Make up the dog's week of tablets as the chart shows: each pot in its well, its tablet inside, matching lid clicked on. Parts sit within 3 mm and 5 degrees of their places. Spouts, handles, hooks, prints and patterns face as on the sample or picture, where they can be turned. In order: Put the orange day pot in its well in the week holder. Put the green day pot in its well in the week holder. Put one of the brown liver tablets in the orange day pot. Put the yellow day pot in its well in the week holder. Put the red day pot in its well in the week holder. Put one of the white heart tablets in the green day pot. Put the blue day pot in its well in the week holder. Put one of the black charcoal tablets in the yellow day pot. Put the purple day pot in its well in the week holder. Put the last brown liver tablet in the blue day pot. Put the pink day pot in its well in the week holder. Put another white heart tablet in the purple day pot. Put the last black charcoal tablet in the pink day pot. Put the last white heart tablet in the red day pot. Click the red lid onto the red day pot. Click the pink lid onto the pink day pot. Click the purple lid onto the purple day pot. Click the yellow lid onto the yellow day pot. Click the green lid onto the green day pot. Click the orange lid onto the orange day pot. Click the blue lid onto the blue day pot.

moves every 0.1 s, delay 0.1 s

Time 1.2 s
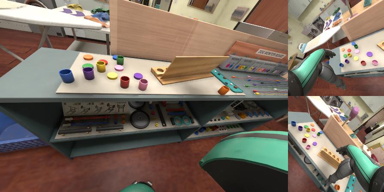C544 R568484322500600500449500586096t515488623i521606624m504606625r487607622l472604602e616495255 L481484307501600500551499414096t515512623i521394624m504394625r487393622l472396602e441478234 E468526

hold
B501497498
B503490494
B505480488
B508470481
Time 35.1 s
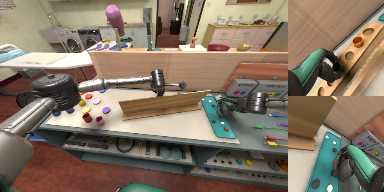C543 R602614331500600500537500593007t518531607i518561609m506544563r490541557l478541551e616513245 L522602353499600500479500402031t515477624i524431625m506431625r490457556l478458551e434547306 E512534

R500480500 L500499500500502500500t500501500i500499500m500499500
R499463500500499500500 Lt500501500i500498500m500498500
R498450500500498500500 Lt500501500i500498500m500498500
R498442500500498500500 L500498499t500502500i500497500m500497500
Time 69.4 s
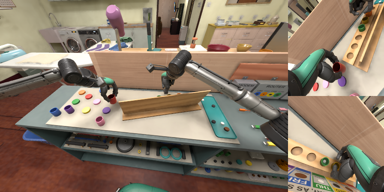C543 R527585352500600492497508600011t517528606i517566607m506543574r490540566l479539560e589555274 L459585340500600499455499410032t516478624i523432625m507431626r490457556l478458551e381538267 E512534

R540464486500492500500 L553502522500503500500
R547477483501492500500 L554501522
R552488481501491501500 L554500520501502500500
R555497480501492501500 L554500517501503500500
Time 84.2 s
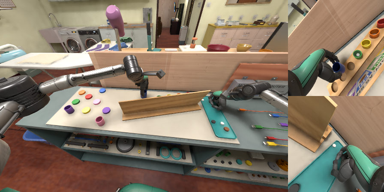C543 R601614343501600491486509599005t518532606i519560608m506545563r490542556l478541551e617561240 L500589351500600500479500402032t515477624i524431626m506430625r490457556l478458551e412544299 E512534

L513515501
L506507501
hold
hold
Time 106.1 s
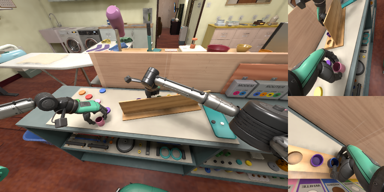C543 R506603351498600491520509597015t517526607i517567608m507544565r490541557l478541552e571556280 L441604318500600500421500438037t515479624i523427626m506428626r490459566l479461560e373532240 E512534

R501481499m500500506r500500503l501499506 Lt500501500i500507500m500501500
R502465499500498500500i500499500r500500502e505483503 Lt500495499i500502499m500502499l500500499
R503453498500497500500r500500502l500499504e507477504 L500499500t501490498i500503498m500504498r500500498l500500498
R506445497500496500500r500500502e508475503 L502493501t501487497m500505498r500500497l501500497
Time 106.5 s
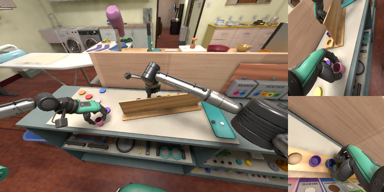C543 R506595351498600491520509598011t518528607i517566607m507544573r490540562l479540557e572553281 L441604318500600500421500438034t515480625i524433626m506431626r490459566l479461560e373532240 E512534

R510445495500496500500r500500502e510477501 L507486505500499500500t501490498m500504498
R521451491500496500500r500500502 L519484515500495500500r500500497l501500497
R532461485500496500500 L531488525500491500500t501492499r500500497
R544477481499496500500 L539490533500488500500i499505500l500500498
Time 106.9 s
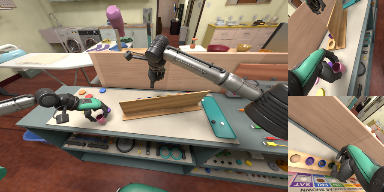C543 R511574349499600492514508599011t518528607i517565608m507544574r490540565l478539559e577544281 L444600321500600500423500436032t515478624i524431625m507431625r490459563l479461557e373532243 E512534

R550489479499496500500 L542490535500487500500t501491499m500505499r500500497l500500498
R553498478499496500500e548504472 L542489536500487500500t501489498i499505499l500500498
R553500477500496500500 L542489535501488500500t501488497i499506498m499506498r500499497l500499498
R553502476499496500500 L538491531501489500500l500499498e526510546
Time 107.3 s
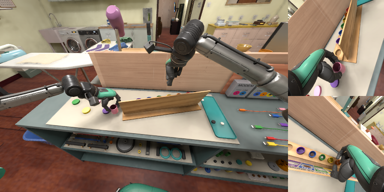C543 R529567341499600492509508599011t518528607i517565608m507544574r490540566l478539559e594544273 L460596334500600499435499424032t515478624i524432626m507431625r490460559l479461554e378539263 E512534

R553501476499497500500 L533492527501490500500r500499498
R553501476499497500500 L523494520501493500500m500505499r500499498l500499499
R553501477500497500500 L515496512500496500500
R552501477500496500500 L507497506500498500500
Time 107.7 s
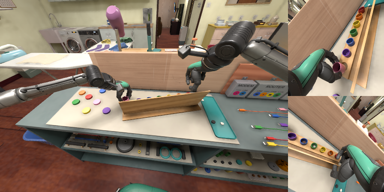C543 R551568331499600492504508600011t518528607i517565608m507544574r490540566l478539559e611545257 L473594345500600500446500416031t515478624i524432625m506431625r490459557l478459552e388543279 E512534

R552501477499496499500 L502499502501499500500t501489498m500506498r499499499l500499499
R552501476499496499500
R552500476499497500500
R552504477500496500500
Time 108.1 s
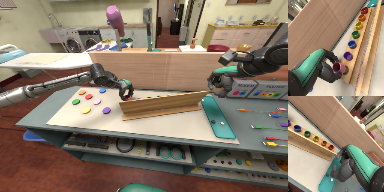C543 R572568322500600492498508600011t518528607i517565608m507544574r490540566l478539559e623545237 L475593347500600500447500415032t515478624i524432625m506431625r490458556l478458551e390543281 E512534

R550510478500495500500
R541525482500496500500
R531539487499497500500
R517550493499496500500
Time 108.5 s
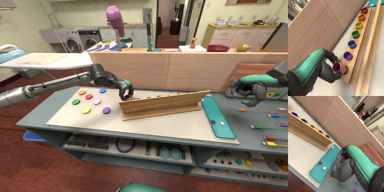C543 R592573313501600492493508599011t518528607i517565608m507544574r490540566l478539559e627540217 L475593347500600500447500415032t515478624i524432625m506431625r490457556l478458551e390543281 E512534

R507554497500496500500
R501552499500497500500
R501545500500498500500
R501533500500498500500
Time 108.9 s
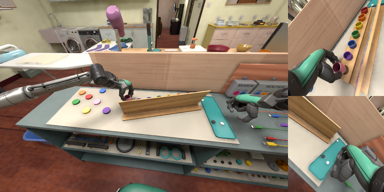C543 R597594311501600491488509599011t518528607i517565608m507544574r490540566l478539559e627541211 L475593347500600500447500415032t515478624i524432625m506431625r490457556l478458551e390543281 E512534

R500521500
R499510500
hold
hold
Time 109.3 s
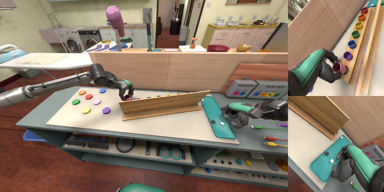C543 R597604311501600491486509599011t518528607i517565608m507544574r490540566l478539559e627543212 L475593347500600500447500415032t515478624i524432625m506431625r490457556l478458551e390543281 E512534

hold
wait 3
R500505502 L501502499501500503500
R501512504 L503505498503500506500
R500520506 L504508497504500508500
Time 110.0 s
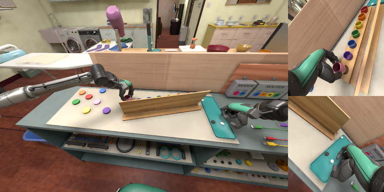C543 R597605312501600491486509599011t518528607i517565608m507544574r490540566l478539559e627543212 L475594347498600501447500415032t515478624i524432625m506431625r490457556l478458551e390544281 E512534

R500523507t500503500i500497500e499506509 L505509496505500509500
R499520504t500505500i501495500 L504509496505500510500
R500512502501500499500 L503508497505500508500
R500506500i501495500 L502506498503500505500
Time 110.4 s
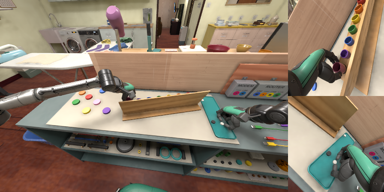C543 R597614314501600491486509599006t518532607i518562608m507544574r490540566l478539559e627546215 L476597346485599508447499415032t515478624i524432625m506431625r490457556l478458551e393545284 E512534

Ri500495500 L501504498
Rt500501500i500495500 L501504498
Rt500499499i500499499 L502505498499500499500
Rt500502498i500498498m500500499r500500499l501500499 L500505500497500495500
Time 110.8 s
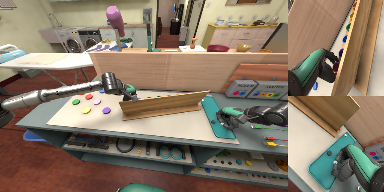C543 R597615314501600492486509599003t518532607i518558608m507544574r490540566l478539559e627546216 L477599346482598510447499415031t515478624i524432625m506431625r490457556l478458551e394546285 E512534

Rt501505497i501496497m500500497r500500497l501500497 L496507502494500491500
R500500500 L493508503493500488500
Rt500506497i501494497m500500497r500500497 L493506504494500489500
Rt500506497m500500497r500500497l501501497 L495502503496500493500
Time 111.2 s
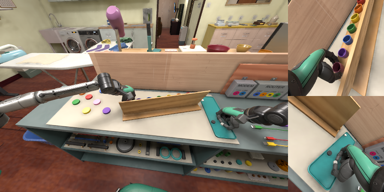C543 R597615314501600492486509599003t518533606i518559608m507544571r490540563l479539557e627546216 L476602346495600502447499415032t515478624i524432625m506431625r490457556l478458551e392546283 E512534

Rm500500497
Rm500500497r500500497
Ri501493497m500500497r500501497l500500498
hold
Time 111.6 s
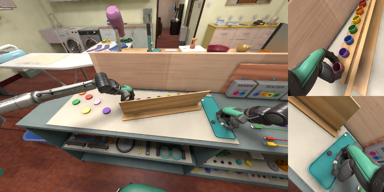C543 R597615314501600492486509599003t518533606i518559608m507544567r490540560l479540554e627546216 L475602347498600500447499415032t515478624i524432625m506431625r490457556l478458551e391546281 E512534

Rm500500497r500501497l500500498
hold
hold
R500491498m500501498r499501499l500501499 L500500500500501500500t501494499i499503499m500503499
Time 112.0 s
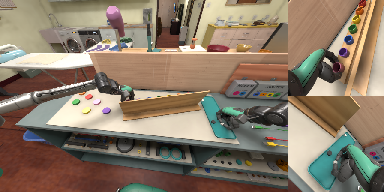C543 R597615314501600492486509599003t518533606i518558608m507544564r490541557l479540552e627546216 L475602347498600500447499415032t515478624i524432625m506431625r490457556l478458551e391546281 E512534

R501480495 L500500500500502500500t501500500i500501500m500501500
R502464490 L500499499t500501500i500499500m500499500
R502453484 L500499499t500501500i500498500m500498500
R502446481 L500498499t500502500i500497500m500497500
